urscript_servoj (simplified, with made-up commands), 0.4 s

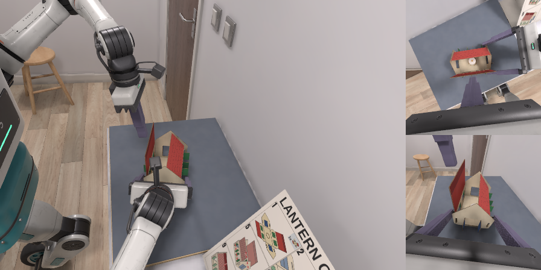R joints 84 46 -91 108 -77 38 -24, 485 -4 80, 19 75 -63, 97 -24 0, 121. L joints 130 29 -108 106 -65 78 57, 432 87 193, 18 -5 -98, -26 -97 0, 0. Torso joints 248. Camera 412 -449 679, 26 70 -67, 96 -24 13
right: servoj([1.4686, 0.8070, -1.5955, 1.8772, -1.3444, 0.6558, -0.4221])
right: rq_move(14)
left: servoj([2.2608, 0.5091, -1.8780, 1.8585, -1.1395, 1.3698, 0.9894])
left: rq_move(255)
set_torso([0.248])

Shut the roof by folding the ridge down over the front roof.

right: servoj([1.4705, 0.8028, -1.6016, 1.8740, -1.3503, 0.6628, -0.4171])
right: rq_move(26)
left: servoj([2.1819, 0.4465, -1.8980, 1.7358, -1.1552, 1.3695, 0.9265])
